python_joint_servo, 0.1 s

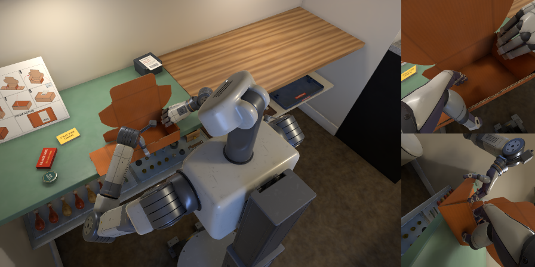R joints 31 32 -36 109 66 -59 -65, 545 -59 895, 55 19 -82, -12 98 15, 15, tips 15 35 123, 21 66 125, 4 64 124, -12 61 121, -27 63 109. L joints 29 32 -36 120 35 -89 51, 493 108 879, -14 -25 -96, -99 5 13, 96, tips 15 8 122, 21 -106 124, 3 -106 125, -12 -107 121, -28 -103 103. Torso joints 683. Base. Camera -243 343 1873, 51 -38 -77, -57 -82 3
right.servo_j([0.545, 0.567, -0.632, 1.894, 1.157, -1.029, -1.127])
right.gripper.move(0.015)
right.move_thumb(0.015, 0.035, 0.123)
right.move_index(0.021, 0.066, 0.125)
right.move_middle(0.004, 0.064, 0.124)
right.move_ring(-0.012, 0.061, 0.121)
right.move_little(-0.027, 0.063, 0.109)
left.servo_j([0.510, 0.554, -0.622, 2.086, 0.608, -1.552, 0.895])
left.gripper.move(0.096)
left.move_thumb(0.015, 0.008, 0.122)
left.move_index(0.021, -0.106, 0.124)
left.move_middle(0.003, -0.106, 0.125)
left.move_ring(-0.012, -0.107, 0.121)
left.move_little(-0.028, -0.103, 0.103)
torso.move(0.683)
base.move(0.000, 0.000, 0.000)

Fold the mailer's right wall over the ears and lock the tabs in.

right.servo_j([0.544, 0.566, -0.633, 1.890, 1.159, -1.028, -1.131])
right.gripper.move(0.000)
right.move_thumb(0.017, 0.052, 0.117)
right.move_index(0.020, 0.052, 0.121)
right.move_middle(0.004, 0.059, 0.123)
right.move_ring(-0.013, 0.060, 0.121)
right.move_little(-0.028, 0.061, 0.109)
left.servo_j([0.511, 0.552, -0.622, 2.078, 0.616, -1.552, 0.891])
left.move_thumb(0.015, 0.007, 0.122)
left.move_middle(0.004, -0.105, 0.125)
left.move_ring(-0.012, -0.107, 0.122)
left.move_little(-0.028, -0.104, 0.103)
